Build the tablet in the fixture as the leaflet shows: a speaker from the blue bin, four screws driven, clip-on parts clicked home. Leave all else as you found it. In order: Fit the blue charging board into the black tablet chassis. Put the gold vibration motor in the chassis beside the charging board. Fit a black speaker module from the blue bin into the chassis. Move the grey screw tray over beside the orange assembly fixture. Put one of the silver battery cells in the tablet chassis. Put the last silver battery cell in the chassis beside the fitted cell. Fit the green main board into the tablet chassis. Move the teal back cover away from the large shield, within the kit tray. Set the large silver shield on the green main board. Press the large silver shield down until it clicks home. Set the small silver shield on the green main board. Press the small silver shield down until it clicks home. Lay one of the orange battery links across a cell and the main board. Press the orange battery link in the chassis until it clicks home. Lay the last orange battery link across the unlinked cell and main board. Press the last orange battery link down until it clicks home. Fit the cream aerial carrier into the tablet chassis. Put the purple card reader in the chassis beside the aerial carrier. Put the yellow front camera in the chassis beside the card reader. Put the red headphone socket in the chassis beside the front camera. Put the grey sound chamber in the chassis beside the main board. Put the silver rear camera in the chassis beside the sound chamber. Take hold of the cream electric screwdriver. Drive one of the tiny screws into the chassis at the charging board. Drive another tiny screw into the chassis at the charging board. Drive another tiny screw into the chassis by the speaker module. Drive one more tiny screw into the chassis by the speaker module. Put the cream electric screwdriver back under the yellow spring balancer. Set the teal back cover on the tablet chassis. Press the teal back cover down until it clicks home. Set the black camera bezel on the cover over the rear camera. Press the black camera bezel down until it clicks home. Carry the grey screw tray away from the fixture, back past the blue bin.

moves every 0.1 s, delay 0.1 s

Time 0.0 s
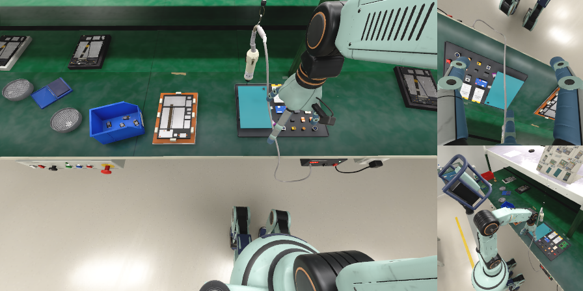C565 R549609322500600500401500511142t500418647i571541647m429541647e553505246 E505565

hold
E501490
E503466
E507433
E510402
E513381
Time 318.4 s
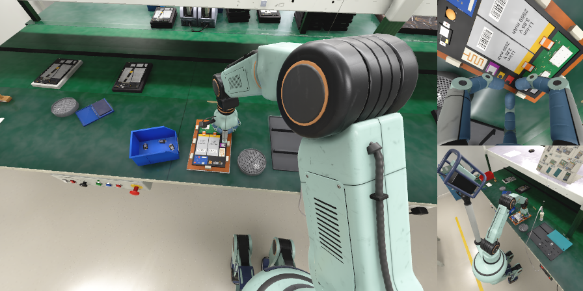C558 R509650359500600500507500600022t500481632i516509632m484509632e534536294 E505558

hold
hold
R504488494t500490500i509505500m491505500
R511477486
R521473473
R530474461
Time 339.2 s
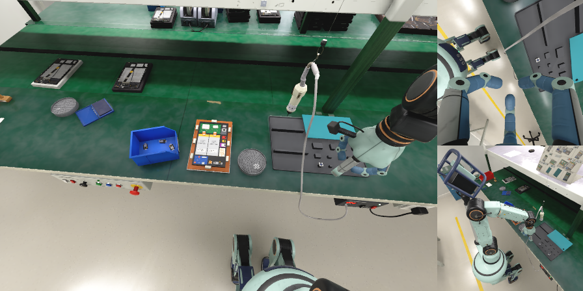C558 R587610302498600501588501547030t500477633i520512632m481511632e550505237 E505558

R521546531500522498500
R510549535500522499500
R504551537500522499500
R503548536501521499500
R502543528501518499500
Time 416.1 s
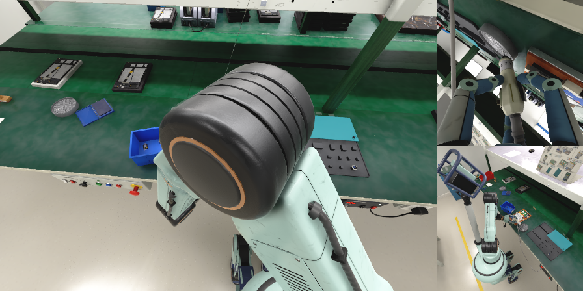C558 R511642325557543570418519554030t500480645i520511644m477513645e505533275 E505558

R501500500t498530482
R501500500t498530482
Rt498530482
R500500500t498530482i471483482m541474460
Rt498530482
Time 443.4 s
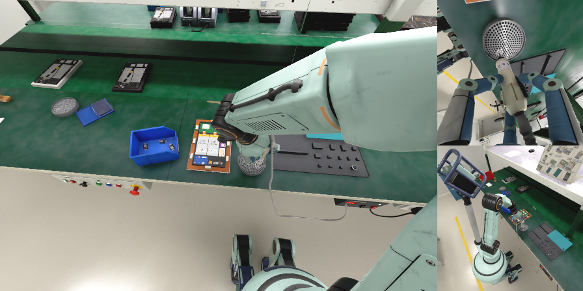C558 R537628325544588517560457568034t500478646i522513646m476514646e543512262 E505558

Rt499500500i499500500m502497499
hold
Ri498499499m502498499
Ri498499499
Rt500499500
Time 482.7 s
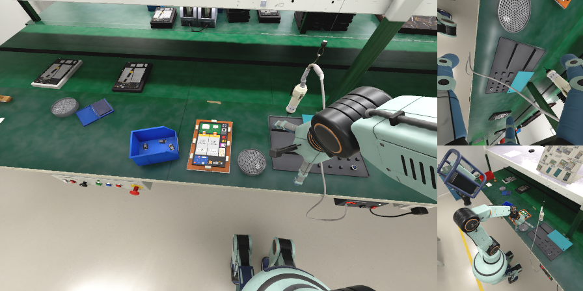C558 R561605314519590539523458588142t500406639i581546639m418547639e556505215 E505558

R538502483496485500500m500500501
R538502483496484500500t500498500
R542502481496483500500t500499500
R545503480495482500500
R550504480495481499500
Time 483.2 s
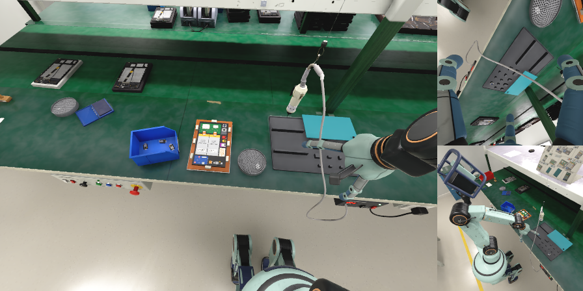C558 R582607303506593536497464593142t500410642i578545642m422545642e538506216 E505558

R556506480494479499500
R556510492493477498500
R551517514493476498500
R539522535493477498500
R526524550494477497500
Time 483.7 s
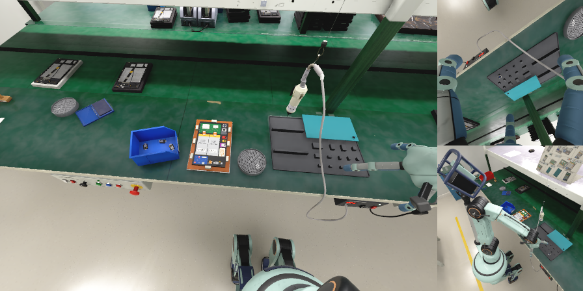C558 R610611298494596527460473588142t500409641i578545642m422545642e551506242 E505558

R515523557494477496500
R511523559495477496500
R511524560495476496500
R511524560496476495500
R511524561497477495500
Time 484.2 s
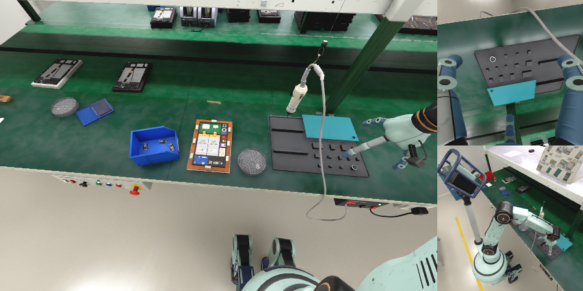C558 R621623326490599512426484565142t500409641i578545642m422545642e574517266 E505558

R510524560497477495500
R510524559497477494500
R510523559498477494500
R508524553498479494500
R505524540499483495500
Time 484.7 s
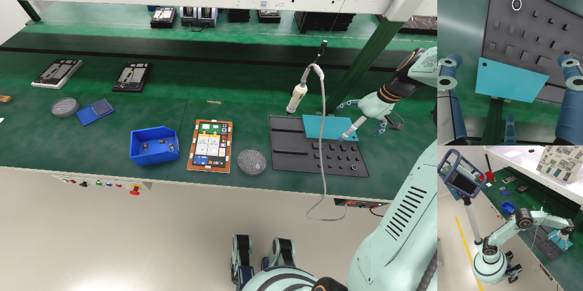C558 R629635358495600502404495528142t500409641i578545642m422545642e586540291 E505558

R502521526500488497500
R500517512
R499511504
R499504502501500499500
R499501501
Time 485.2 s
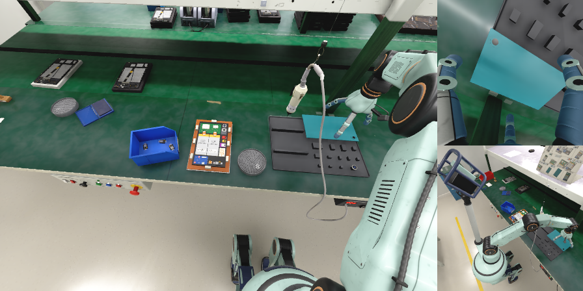C558 R631645369499600500401499511142t500409641i578545642m422545642e589554299 E505558

hold
hold
hold
R500506500t500503502i497498502m503498502
R500513500t500506503i494496503m506496503
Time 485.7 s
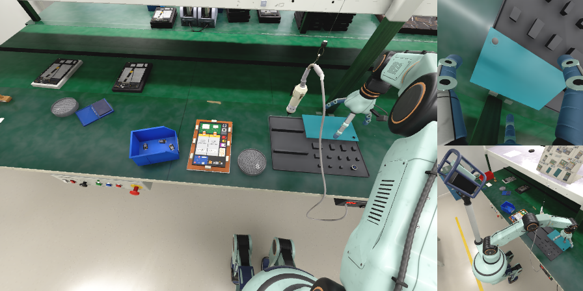C558 R631645369500600501401500511142t500409641i578545642m422545642e588553299 E505558

R500516501t500501501i499500501m501500501
R500516500m499501499
R500515500
R500512500
R499509500
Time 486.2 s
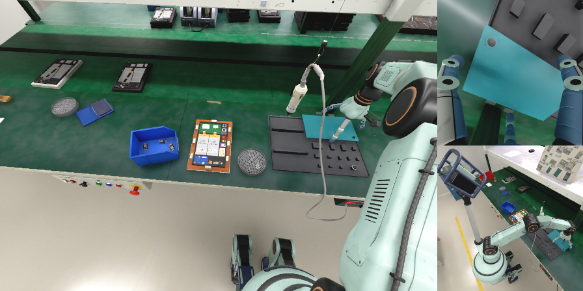C558 R631653369500600500401500511142t500411643i577545643m424544643e589557301 E505558

R500506500
hold
hold
Rt500508504i494496504m503498503
Rt500514504i488493504m508495504
Ri488493503m509494504
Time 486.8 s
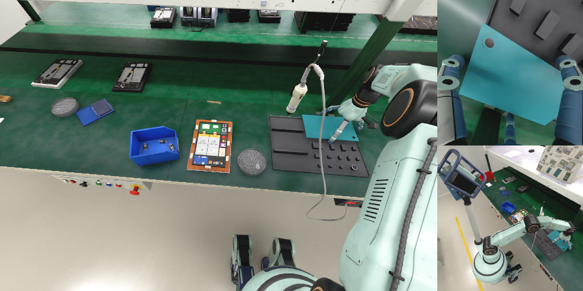C558 R631656369500600500401500511142t500413644i576544644m424544643e589558302 E505558

Ri490494501m509495502
Rt500495499i496497502m502500501
Rt500498501i492496504m505499503
hold
Rm506498503
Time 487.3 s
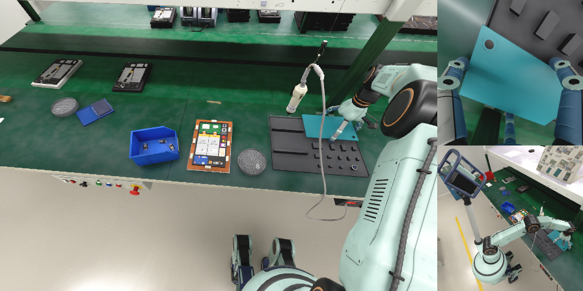C558 R631656369500600500401500511142t500418646i568538646m427541645e589558302 E505558

Rt500501500
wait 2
R500500500
R500498500
R500496500i493498502
R500494500
R500491500
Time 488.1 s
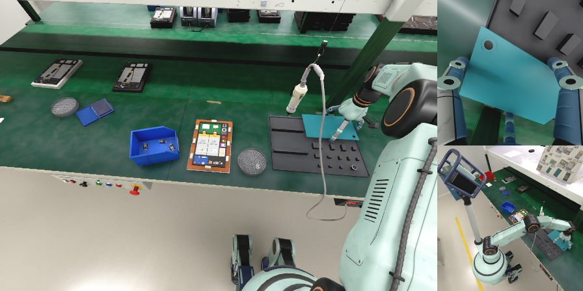C558 R631655369500600500401500511142t500418646i568538647m427541646e589557301 E505558

R500490500
R500493500
hold
hold
hold
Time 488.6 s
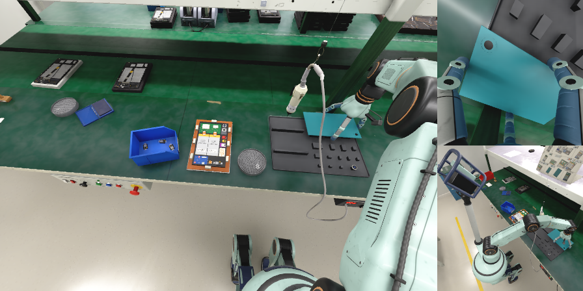C558 R631651369500600500401500511142t500418646i568538647m427541646e589556301 E505558

hold
R502495487500497500500
R505489473500493500500
R507483461500490500500
R509481455500489500500
R509479451499488500500
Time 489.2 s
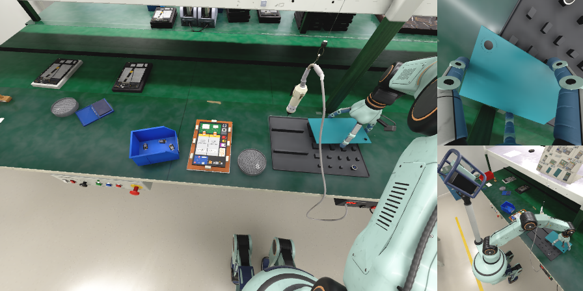C558 R633646356500600501400500500142t500418646i568538647m427541646e588546295 E505558

R508480452499488500500
R509480453499488500500
R509480452499488500500
R508480452499489500500
R506478451499489501500
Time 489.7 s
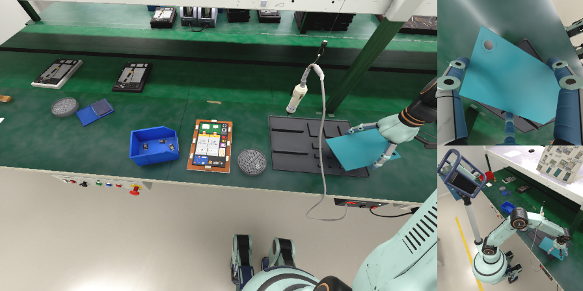C558 R637635330500600501403500477142t500418646i568538647m427541646e585529279 E505558

R498476454499490501500
R489474457499492500500
R476473465499496500500i494499501
R466473473499498500500
R459474480499497501500m507499502
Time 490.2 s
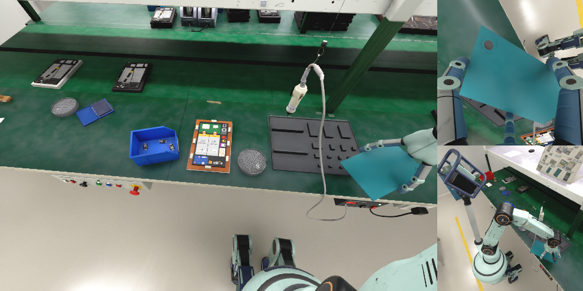C558 R630622308500600501407500464142t500418646i568538647m427540646e574515262 E505558

R456475485499494501500
R455475487499493501500i494498502m506499502
R454475487499492501500i493498502
R454475488499490501500
R454475488499488501500
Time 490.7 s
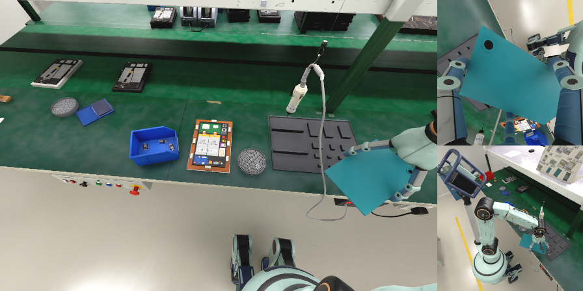C558 R606608300500600501412500453142t500419646i568538647m427541646e555507245 E505558

R453478490500486501500
R450482493500483501500
R448488498499479501500t499501501
R447496503499476501500
R449505510500478502500
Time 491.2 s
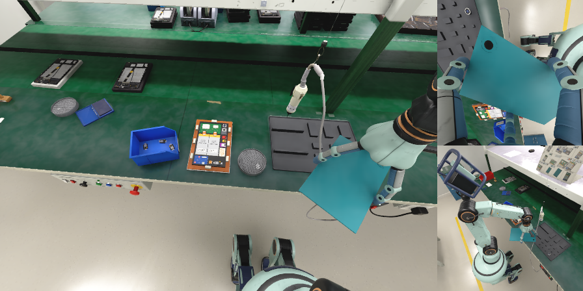C558 R580599297500600500432500427142t500418646i568538647m427541646e544505225 E505558

R451513514500482502500
R452517519500485501500
R452519522500486501500t499501500
R455520525500488502500t499501500
R458521527500489502500t499501500m506500502
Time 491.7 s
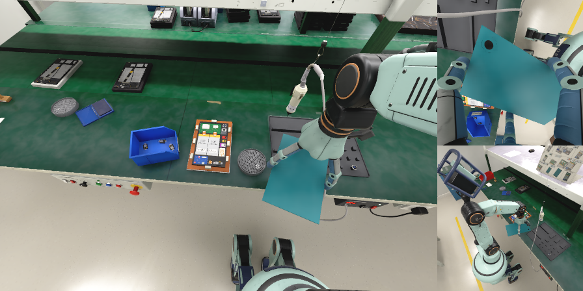C558 R554607306500600499458499409142t500419647i568538647m427541646e553505227 E505558

R460521530500488501500t499501500
R461522533501488501500t499501500
R463522534501489501500t499501500m506499502
R464522535501489501500t499501500
R463523536500490501500
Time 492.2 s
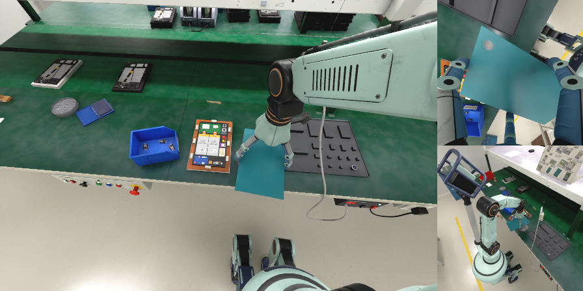C558 R534619322500600499479498402142t500419646i568538647m427541646e552508250 E505558

R463523536500492501500
R464523535501496501500
R464523535m506498502
R464523536
R463523536
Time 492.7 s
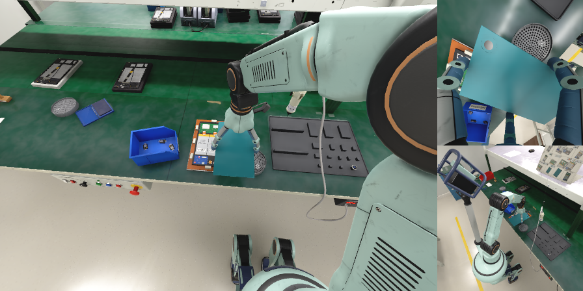C558 R516631341499600498488498401142t500419646i568538647m427541646e543518274 E505558

R463523536
R465523534
R470524528
R479523520
R488519512
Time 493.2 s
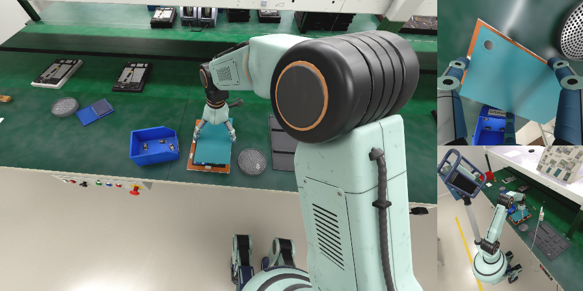C558 R500643358499600498488498401142t500419646i568538647m427541645e532534291 E505558

R494513505
R498506501
hold
Rm506499502
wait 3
Ri492499502
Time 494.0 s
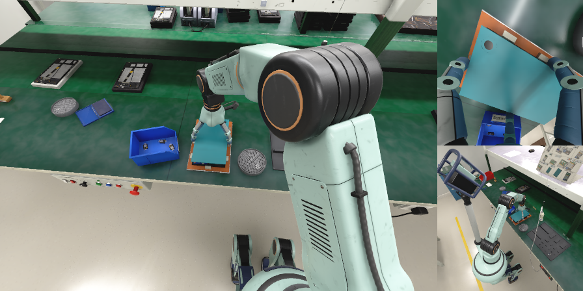C558 R497648360499600499488499401142t500419646i568538647m427541645e529539295 E505558

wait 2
R500498500503500500500i493498502
R500496500506500500500
R500497499508500500500
R499500499508500500500
R500502499505500500500
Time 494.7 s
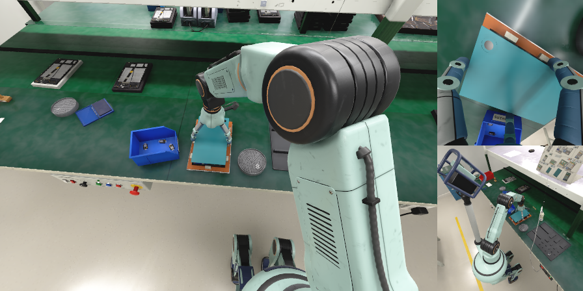C558 R497647361499600508488508401142t500419646i568538647m427541645e529536292 E505558

R500503500503500500500
R500503500
R500502500
R500502500
R500502500
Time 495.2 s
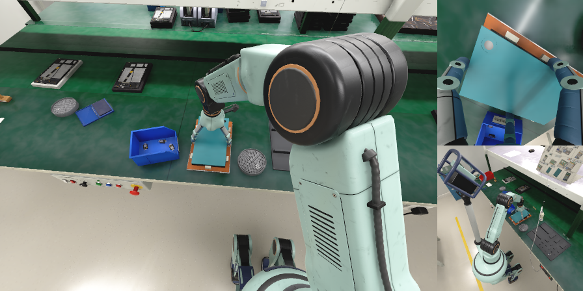C558 R497649361499599512488512401142t500419646i568538647m427541645e529535291 E505558

hold
R500501500i495499502m505499502
Ri498500500m502500500
Rt500499500i501500500m499501500
Rt500496499i503501500m497502499
Rt500494498i504502500m496502498
Rt500494497i508506496m497502497
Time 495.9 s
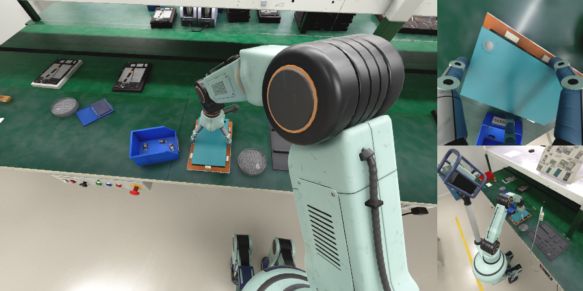C558 R497649361499599512488512401142t500417646i570539646m425542645e529535291 E505558

Ri508506496m499501499
hold
Ri501501499
Ri498499500
Rm501500500
hold
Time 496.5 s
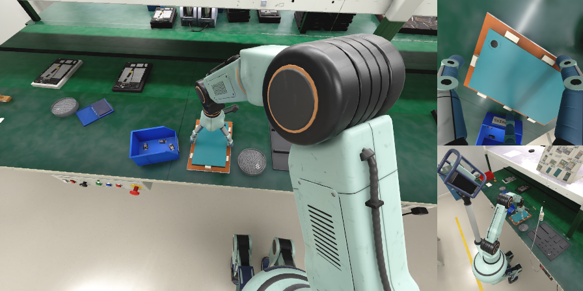C558 R497649361499599512488512401142t500411643i576544643m424544643e529535291 E505558

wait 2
R500497500499500500500
R500494500497500500500t500506504i497498503m504498503
R500492499495500499500t500512504i492495504m509495504
R499493496494500499500t500511503i491495503m509495503
R498496493494500500500t500508501i490495502m509495502
R498500491494500500500t500503500i489494500m511494500
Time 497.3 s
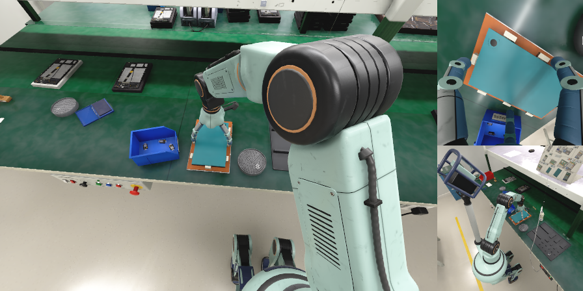C558 R497646360500600506488506401142t500422647i569540646m431540646e529535291 E505558

R498502491t500502500i490494500m510494500
R498503493t500508500i490494500m509495500
R499501496t500509500i490494500m510494500
Rt500509500i496498500
Rt500508500i496498500m504498500
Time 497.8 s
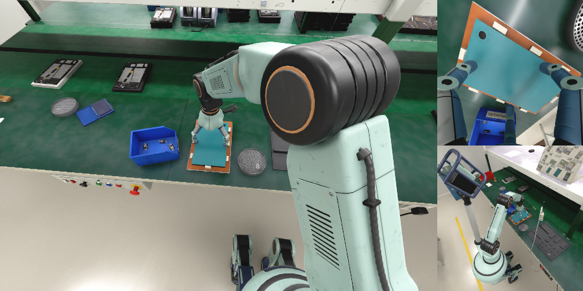C558 R496647356500600501488501401112t500432647i553531647m446531647e529535291 E505558

Rt500508500i497498500m502499500
Rt500502500i499499500
Rt500505500i487492499m514492499
Rt500503500i499499500m501499500
R500501499t500507500i493496500m506496500
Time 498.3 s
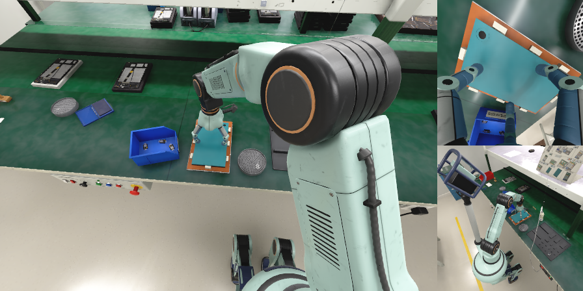C558 R496647356500600501488501401096t500441647i547527647m454527647e529535291 E505558

R499505494t500501499i505503500m494503500
R499508490
R499507493t500498500m495503500
R500506498
R500506500
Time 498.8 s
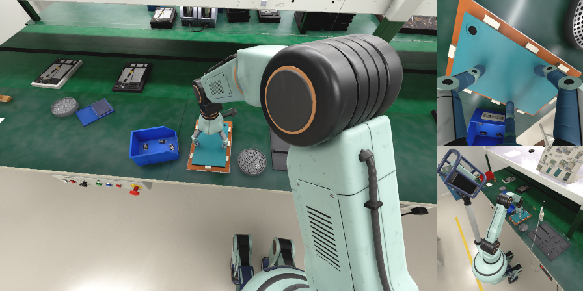C558 R496649353500600501488501401094t500444646i548527647m452527647e528535291 E505558

R501506500
R500508500
R500510500
R500513500500500500500
R500515500
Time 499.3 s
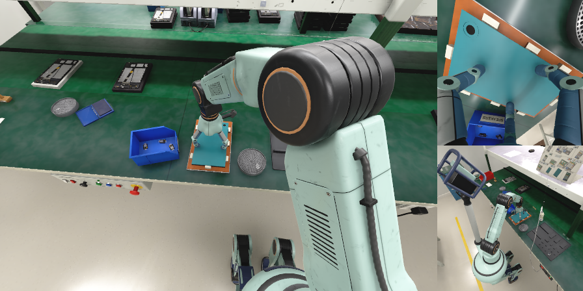C558 R495651353500600500488500401096t500444647i548528646m452528646e528536292 E505558

R500515499i500500502
hold
Ri500500503
hold
hold
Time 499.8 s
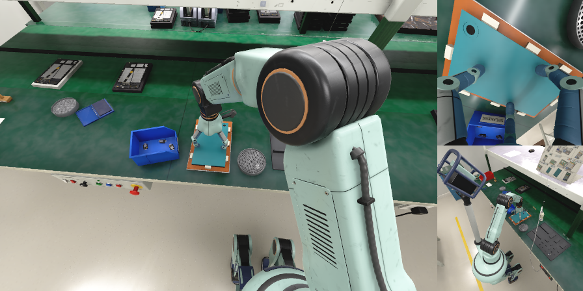C558 R495651353500600500488500401096t500444647i549528646m452528646e528537293 E505558

R501510499t500501500
R501504499
R500500500i501501502
R500496501m500501501
R501492505
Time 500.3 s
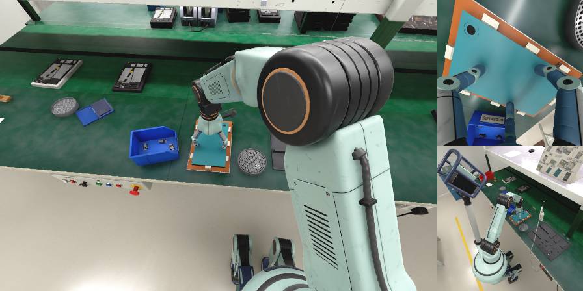C558 R496650353501600499488499401096t500444647i548528648m451528647e528536292 E505558

R502489509i500500499m501500500
R501493507
R500497504
Ri500500499
Rm499500500
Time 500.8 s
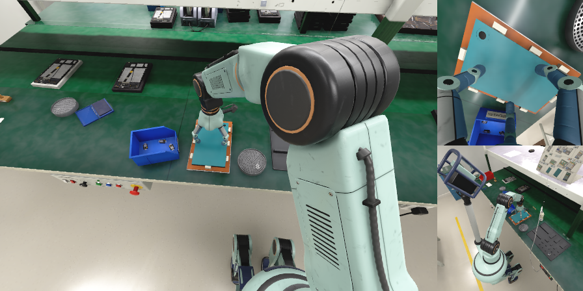C558 R496647356500600500488500401096t500444647i549528647m451528647e529536292 E505558

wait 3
Rt500498500i501501500m499501500
Rt500492502i507504502m493504501
Rt500484502i515508502m485509501
Rt500480500i519511500m481511500
Rt500483498i515509498m485509498
Ri508505498
Rt500495499m497502499
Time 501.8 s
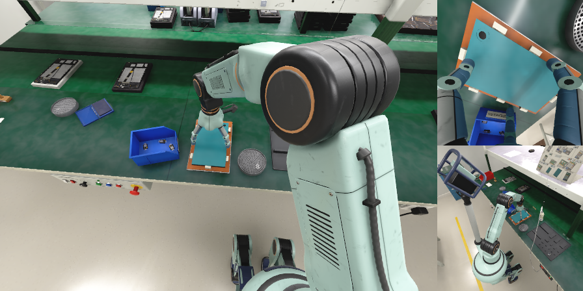C558 R496647356500600500488500401140t500423648i568539647m432539647e529536292 E505558

hold
hold
R505488495500502500500t500513500i490494500m511494500
R512476488500504500500t500513500
R525471475500508500500t500511500i490494500m510494500
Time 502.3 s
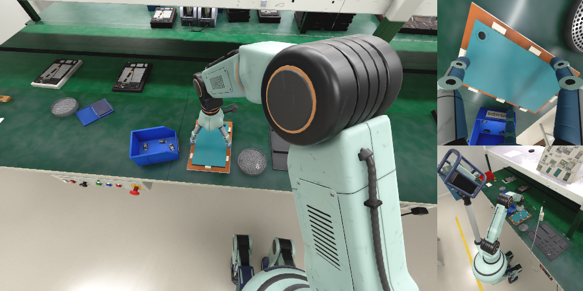C558 R497645355500600500487500401142t500421647i568539647m432539647e530534290 E505558

R536472465499511500500t500507500i491495500m509494500
R541472461499512500500t500506500i490494500m510494500
R542473460499512499500t500505500i491495500m510494500
R543473459499513499500t500505500i491495500m510495500
R542473460499512500500t500507500i490494500m510494500
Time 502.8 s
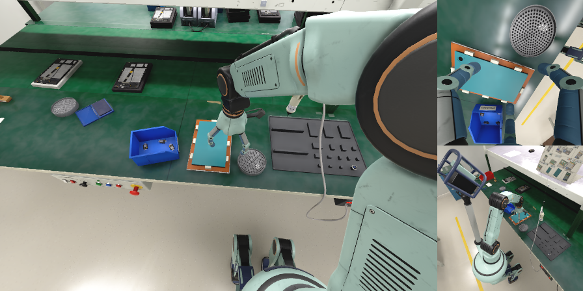C558 R515630337499600501468501405105t500436647i552530647m449529647e542517271 E505558

R543473459499512500500t500508500i490494500m510494500
R543474459499513499500t500509499i490494497m510494495
R545475460499513499500t500509499i490494492m510494491
R546476462499512499500t500508500i490494489m511494487
R550480466499512499500t500511496i489494489m510494490
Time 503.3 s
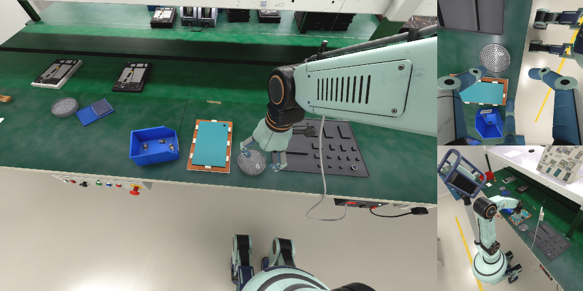C558 R537616314499600501447501415073t500449646i536521644m465520642e554506242 E505558

R555484470499513499500t500512492i490494493m510494494
R558490477498513499500t500512490i491495497m508496499
R561495482498512499500t500513490i496498499m505497500
R564498486499512498500t500510494i497498500
R563500487499513498500t500507497i498499500
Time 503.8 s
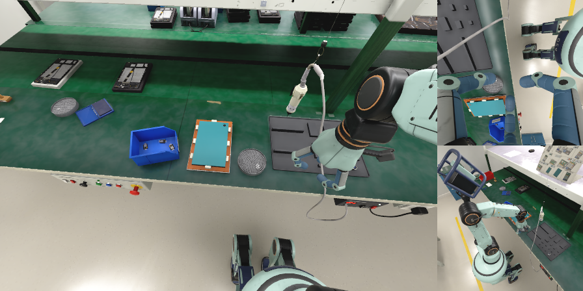C558 R567608299498600501429499430039t500467636i522513633m479512633e549505224 E505558

R564501488499515498500t500505499
R564503491499517498500t500497502i497498499m503499499
R563510498499517499500t500500499i489494493m511494493
R559518508499515499500t500503499i501500500m499500500
R550529521500511498500t500504499
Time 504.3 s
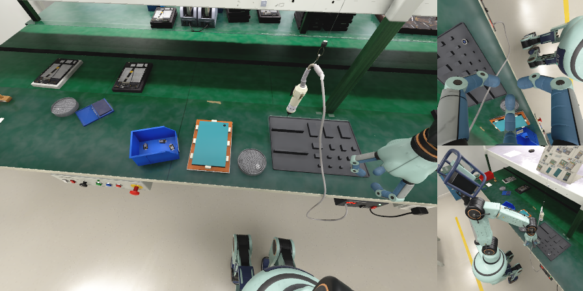C558 R600610293499600501412499453029t500472634i517510631m483510631e549505238 E505558

R541537533500507498500i506503503m494503503
R532540539500507499500
R528542541500510499500
R526543540500512499500
R524545539501512499500
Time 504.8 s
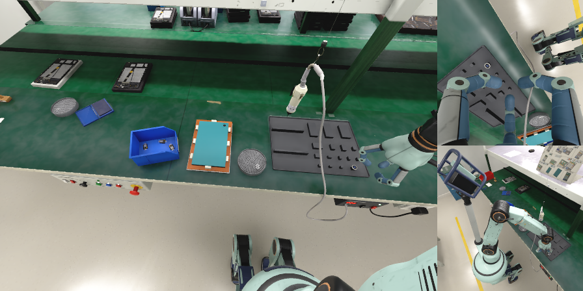C558 R621629309499600499405499470031t500476633i520511632m480511632e571514262 E505558

R518542529501510499500
R510536517501507499500
R504526507
R502517502
R501508500
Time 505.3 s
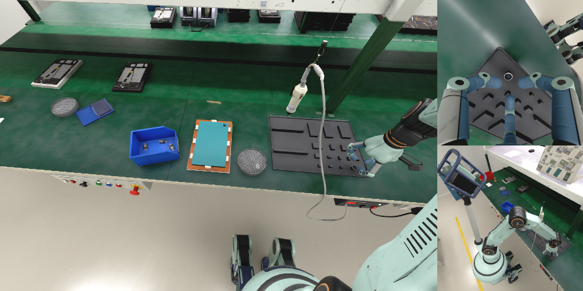C558 R629648322499600499401499485031t500476633i520511632m480511632e584527277 E505558

R500503500
hold
hold
hold
R501504501t500505500i496498500m504498500
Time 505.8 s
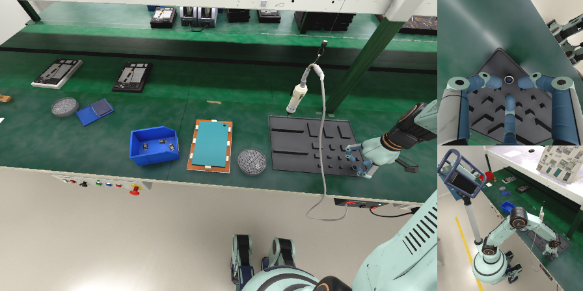C558 R629651322500600500401500485031t500476633i520511632m480511632e584528278 E505558

R502509501
R501510500t500501499i499500499m501500499
R500509500t500503498i496498498m504498498
R500507500t500500499i498499499m502499499
R500505500t500502499i496498498m504498498
